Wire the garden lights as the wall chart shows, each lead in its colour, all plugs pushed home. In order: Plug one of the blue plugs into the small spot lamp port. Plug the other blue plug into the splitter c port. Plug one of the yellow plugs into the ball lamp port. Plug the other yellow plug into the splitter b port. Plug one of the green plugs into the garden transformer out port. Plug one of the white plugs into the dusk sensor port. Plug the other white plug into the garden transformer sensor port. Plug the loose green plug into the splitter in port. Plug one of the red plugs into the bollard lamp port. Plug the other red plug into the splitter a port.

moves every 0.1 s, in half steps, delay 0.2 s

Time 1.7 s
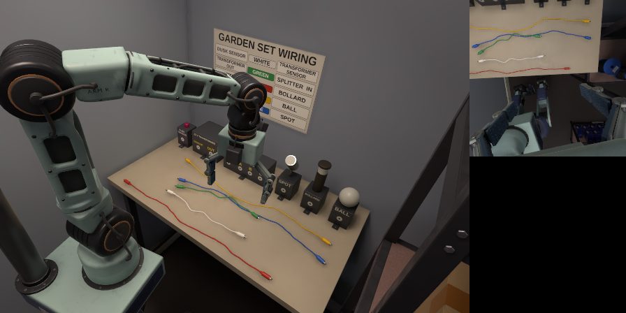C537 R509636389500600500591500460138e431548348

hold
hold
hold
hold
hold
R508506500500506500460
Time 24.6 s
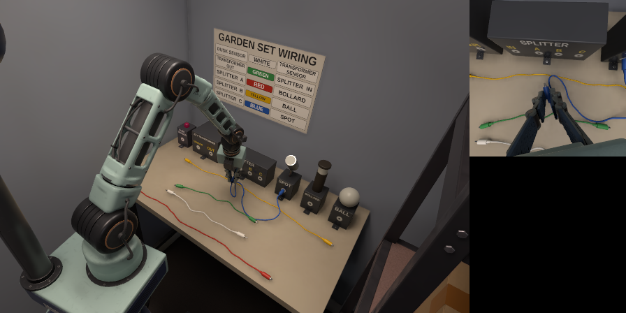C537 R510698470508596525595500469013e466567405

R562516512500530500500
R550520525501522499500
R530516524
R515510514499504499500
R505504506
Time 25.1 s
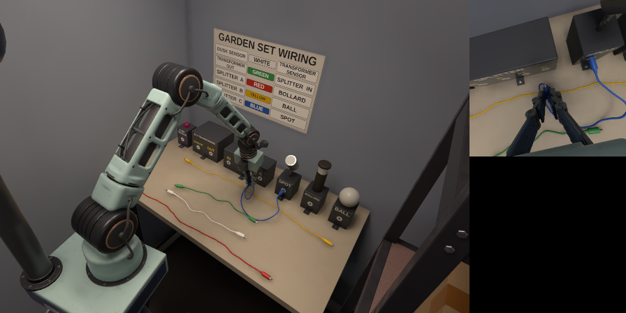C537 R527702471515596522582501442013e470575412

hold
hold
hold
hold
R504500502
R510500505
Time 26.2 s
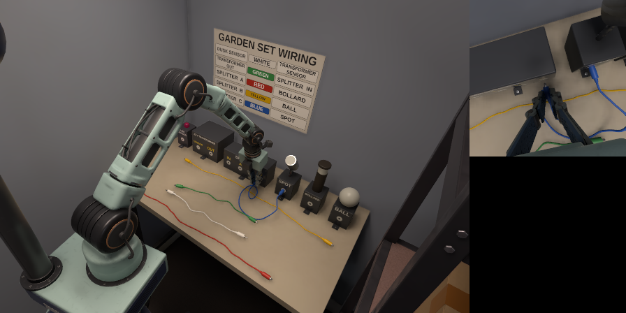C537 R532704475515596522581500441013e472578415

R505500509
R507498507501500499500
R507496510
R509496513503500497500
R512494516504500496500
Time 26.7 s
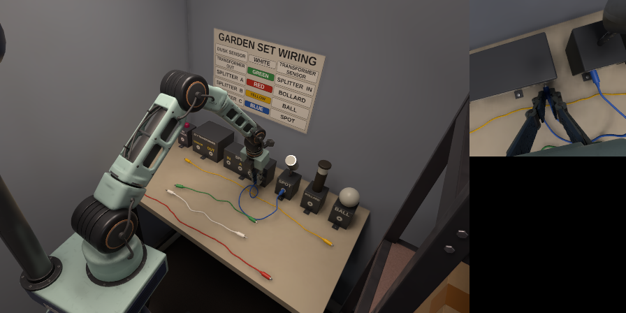C537 R533704476515596522581501441013e473580415

hold
R507494510504500496500
R508494509
hold
hold
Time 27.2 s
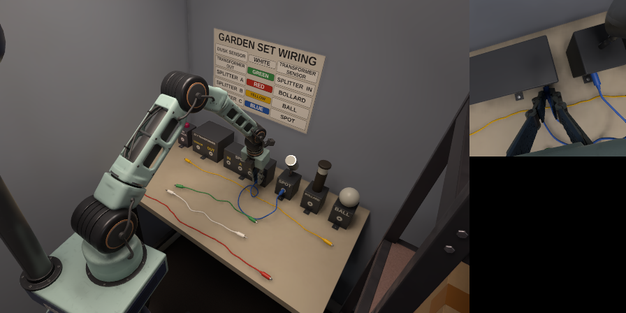C537 R534704477516596523581501441013e473580416

R508494512
R509494513
R511494515
R512494516
hold
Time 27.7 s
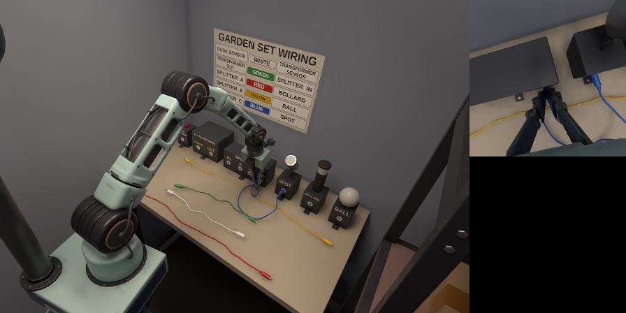C537 R534704478516596523581501441013e473581416

hold
R508496512
R504498507503500497500
R503498503500500500500
R499500499
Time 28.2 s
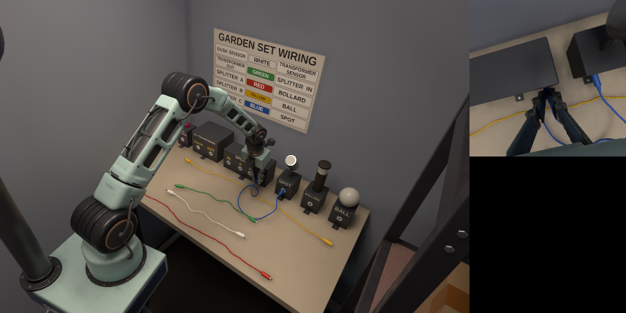C537 R534704478516596522581501441013e473581416

hold
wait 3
R497500497
hold
R497500497499500501500
hold
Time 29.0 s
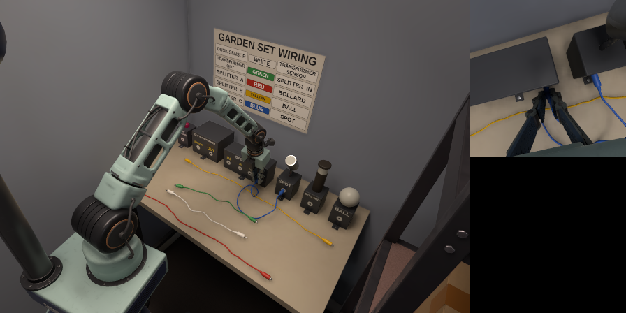C537 R534704478516596523581501441013e473581416

hold
R497500497500500500514
hold
hold
R500500500
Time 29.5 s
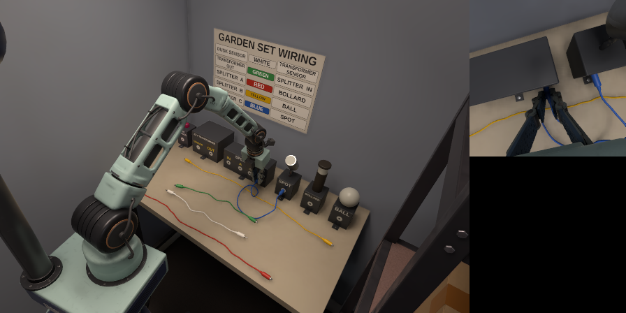C537 R534704478516596522581501441016e473581416

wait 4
R501500501
hold
hold
hold
R497492497
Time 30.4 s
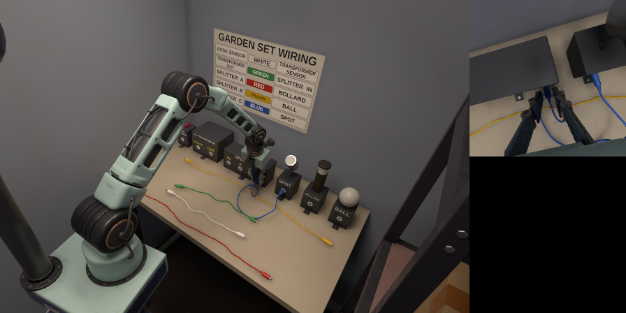C537 R534704478516596522581501441027e473581416

R498480491500500500505
R501464480500504500500
R509456471499510501500
R520460463499520501500
R531470456500528500500
R538480455500534500500
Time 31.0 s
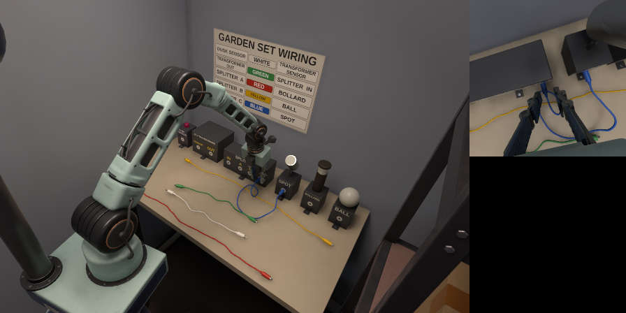C537 R534697474516596522579501438032e471576413

R542484454500538500500
R543488456500538500500e492504510
R543492456499538501500
R545496454499538501500
R543498456500538500500
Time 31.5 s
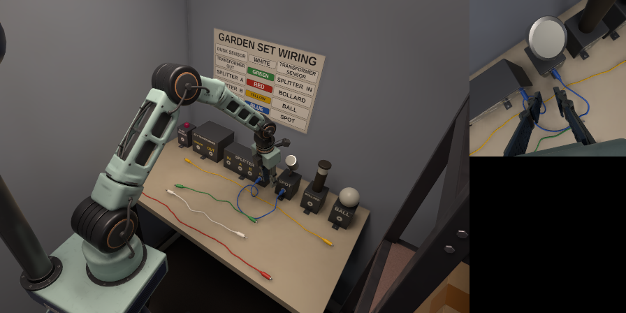C537 R545692462522596516555501417032e468574412

R544498453499538499500
R542500454499538499500
R545502454500538500500
R545502454500538500500
R544502453500538500500
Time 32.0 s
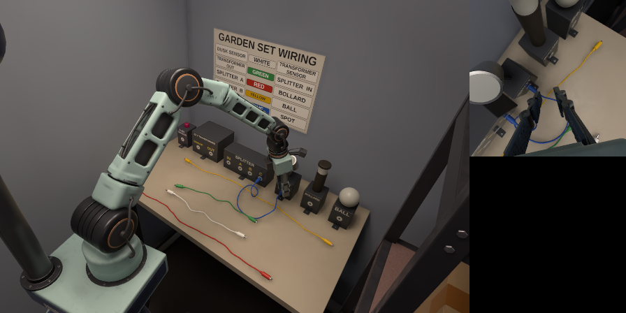C537 R557691449525597506521501402032e470577414

R542504454500538500500
R544504453500538500500
R545506454499538499500
R543508456499538499500
R542510454500538500500
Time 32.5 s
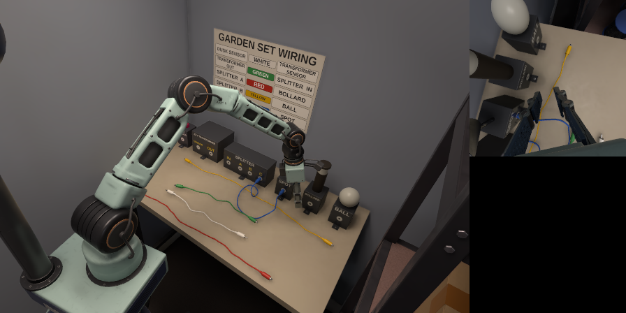C537 R569692436525597497484501401032e476583416

R544510453500538500500
R542512454500538500500
R542514457500536500500
R542516454500536500500
R539518457500532500500
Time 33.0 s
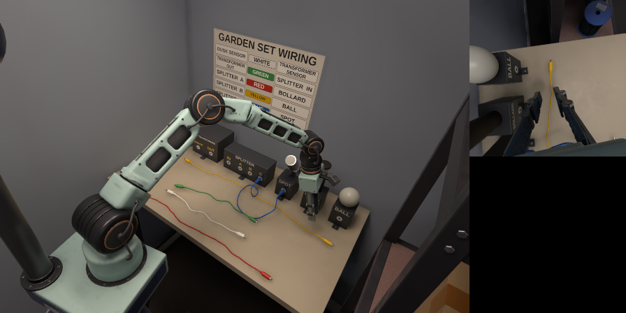C537 R581694424522597488450500413032e485593417

R535518464501526499500
R525512474500518497500
R515506484499508499500
R507502493500502500500
hold
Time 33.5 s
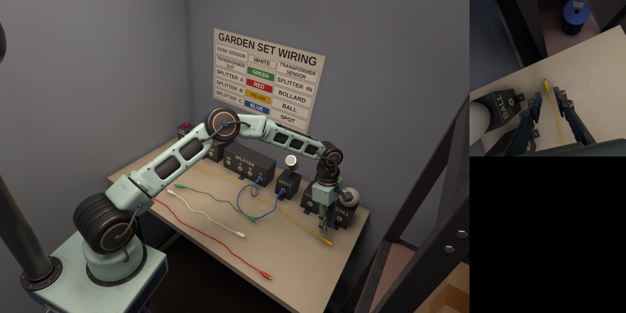C537 R591699413518597482428501430032e495604414

hold
hold
hold
R501508499500498500500
R503518497500494500500
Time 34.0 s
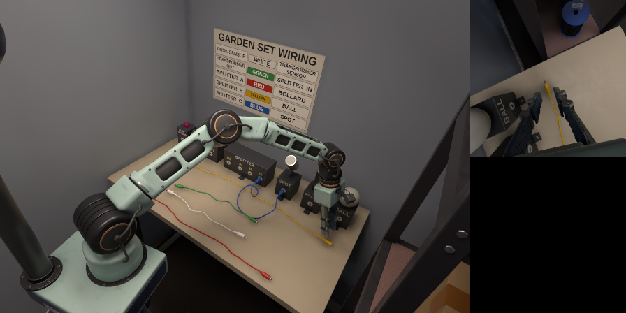C537 R592699412518597482428501431032e496604414

R506534495500490500500
R509546495500488500500
R507548496500490500500
R504540499
R501526499499498499500
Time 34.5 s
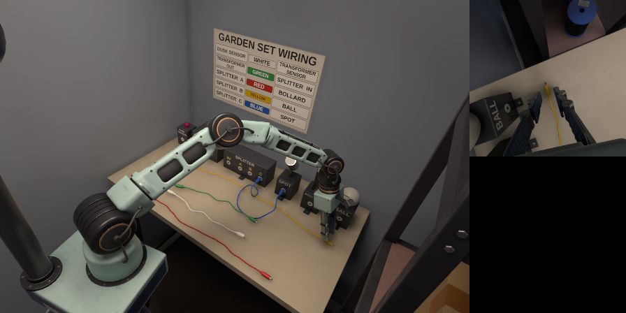C537 R593706411519597483433500426032e498607413

R500516500
R499508501
hold
hold
R501500501500500500468
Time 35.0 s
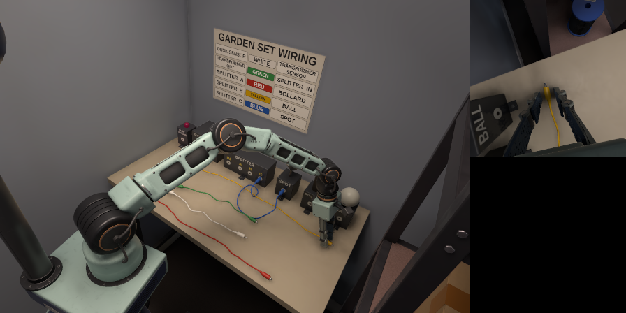C537 R593713411520597483434500425032e499611414

hold
hold
hold
hold
hold
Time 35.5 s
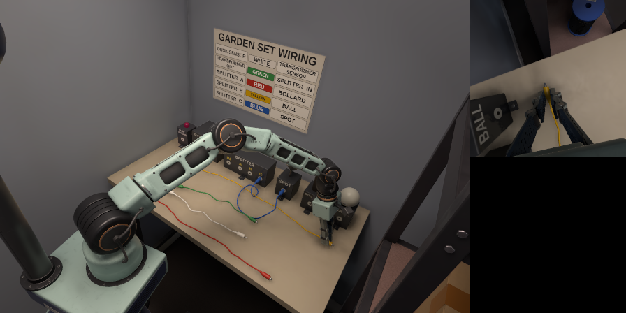C537 R593713411520597483434500425013e499611414

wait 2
R500494500
R500490500500498500500
R500488500500492500500
R500488500500484500500
R500488500500476500500
